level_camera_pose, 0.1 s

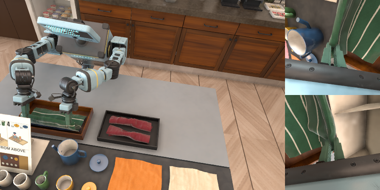R -549 893 644, -6 89 -46, -11 -46 -88, 9. L -317 897 611, -5 89 -45, 12 45 88, 8. Base. Camera 1010, 6 73 68, 100 -9 0
R363723411494589454489454412009 L421724403495589455512545588008 B500500500

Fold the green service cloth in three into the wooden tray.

R363725412494589455489454412005 L421726403495590456511544589007
